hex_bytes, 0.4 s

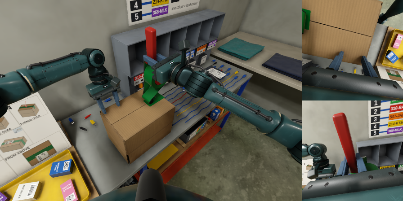R -4 256 489, -65 0 76, 76 -9 65, 22. L -167 449 428, 14 98 -16, -75 0 -66, 55. Base. Head 0 44. Camera 656, 0 69 72, 100 0 0

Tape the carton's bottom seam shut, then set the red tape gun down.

7E37167FA80380B6BDFEF8028017EC8008008007E6800800800800800
